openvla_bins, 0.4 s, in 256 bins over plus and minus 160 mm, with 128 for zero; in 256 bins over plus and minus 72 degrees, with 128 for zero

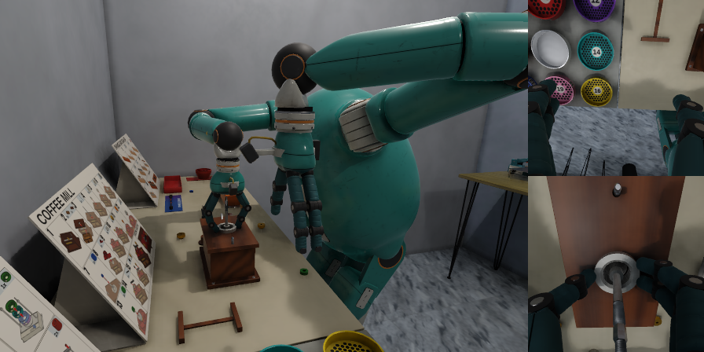R -99 128 823, -4 97 23, -94 4 -34, 45, tips 0 -31 146, 12 30 147, -12 31 147. L 42 75 500, -2 97 23, -28 -23 93, 126, tips 0 75 145, 12 -74 147, -12 -74 147. Base. Camera 442, 2 -97 -24

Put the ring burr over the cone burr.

128 128 128 128 128 128 91 128 119 130 128 134 129 128 135 129 128 128 128 128 128 128 255 128 128 128 128 128 128 128 128 128 128 128 128
